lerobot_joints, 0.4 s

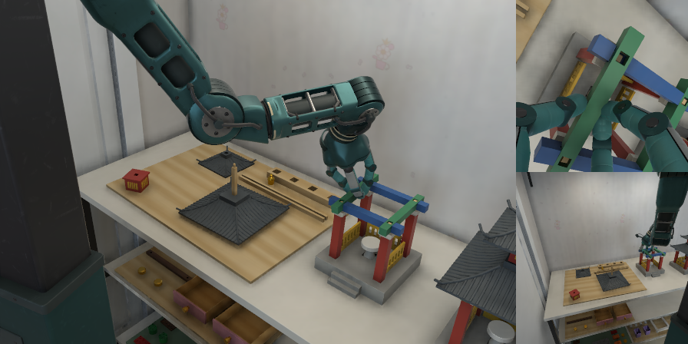R joints 51 27 71 32 -100 52, 439 -353 183, 25 -31 -92, -28 -93 23, 9, tips 0 -25 152, 6 3 154, -5 3 153. Torso joints 826. Base. Camera -465 -523 732, 79 36 -50, 42 -91 2
{"j1.pos": 51.0, "j2.pos": 26.6, "j3.pos": 71.2, "j4.pos": 31.6, "j5.pos": -99.6, "j6.pos": 51.7, "grip.pos": 6, "thumb_x.pos": 0.0, "thumb_y.pos": -24.7, "thumb_z.pos": 151.9, "index_x.pos": 6.0, "index_y.pos": 3.4, "index_z.pos": 153.7, "middle_x.pos": -5.4, "middle_y.pos": 3.1, "middle_z.pos": 153.2, "t1.pos": 826.3, "forward.pos": 0.0, "left.pos": 0.0, "turn_left.pos": 0.0}

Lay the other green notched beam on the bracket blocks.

{"j1.pos": 53.2, "j2.pos": 31.3, "j3.pos": 61.8, "j4.pos": 36.2, "j5.pos": -101.2, "j6.pos": 51.4, "grip.pos": 5, "thumb_x.pos": 0.0, "thumb_y.pos": -16.5, "thumb_z.pos": 148.8, "index_x.pos": -9.2, "index_y.pos": -4.7, "index_z.pos": 143.7, "middle_x.pos": 8.7, "middle_y.pos": -4.9, "middle_z.pos": 144.2, "t1.pos": 826.3, "forward.pos": -0.1, "left.pos": 0.0, "turn_left.pos": 0.0}
